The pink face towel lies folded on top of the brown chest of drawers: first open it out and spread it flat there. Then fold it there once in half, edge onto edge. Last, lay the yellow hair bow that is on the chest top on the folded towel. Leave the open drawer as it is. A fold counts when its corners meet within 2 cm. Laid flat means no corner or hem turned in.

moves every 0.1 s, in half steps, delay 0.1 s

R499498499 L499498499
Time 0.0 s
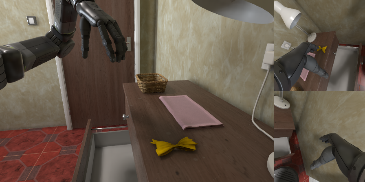C519 R437494272500600500580500441096t515488623i521606624m504606625r487607622l472604602e371456222 L474513358500600500420500559096t515512623i521394624m504394625r487393622l472396602e417507426

Lm500502500
Li498500500m500519499r500511501l500502501
Li496500500m500544485r500542494l502524507
Li495500500m501555462r502563467l506554496
Lm502541456r503551448l507561468
Li498500500m502518469l505539455
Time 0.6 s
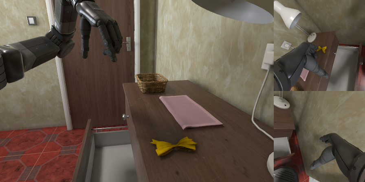C519 R437494272500600500580500441096t515488623i521606624m504606625r487607622l472604602e371456222 L474513358500600500420500559076t515512623i517395624m505447600r488449603l476437606e417507426

Lm501504487l501511465
Lm500501494l500499483
Li500501500m500500495r500500495
L508502506500498500500t500494501i500506501l501500497
L522506520500492500500t500489501i500511501
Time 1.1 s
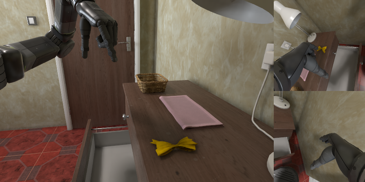C519 R437494272500600500580500441096t515488623i521606624m504606625r487607622l472604602e371456222 L474513358500600500420500559071t515512623i516396624m506456575r490460568l478461561e417507426

L537512536500488500500t500488501i500515501
L547516543501486499500t500487500i500514500
L553518549500484497500t500487500i500513500
L554520551500484497500t500487500i500513500
L554520551501484499500t500487500i500513500
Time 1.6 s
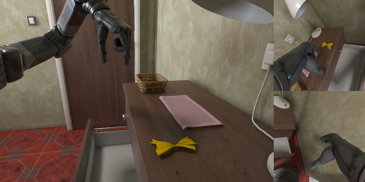C519 R437494272500600500580500441096t515488623i521606624m504606625r487607622l472604602e371456222 L485517369500600500413501550041t515492624i516417625m506456574r490460567l479461560e415507427

L553518549501484499500t500489500i500512500
L553518549501482499500t500490500i500510500
L554520551500482497500t500491500i500504500
L554520551499484499500t500499500i499500500
L553518549500484500500t501492498i501511497m500500499r500499498l500500499
